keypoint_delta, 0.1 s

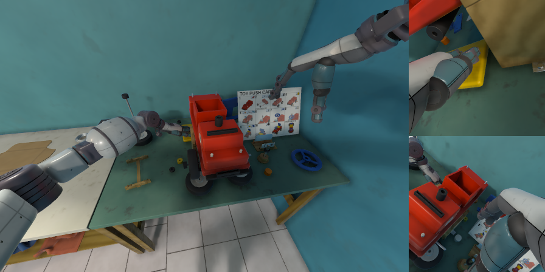R 255 188 354, 0 100 0, -40 1 92, 119, tips 21 -14 152, 30 130 154, 6 130 155. L -172 601 625, 1 100 2, -77 2 -63, 36, tips 72 -128 92, 37 -177 119, 6 -192 123. Base. Head -9 41. Camera 1412, 0 66 75, 100 0 0

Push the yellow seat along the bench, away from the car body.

R500500500 L500506501501499498494501493t500500500i501500501m500504505 B500500500 E499500
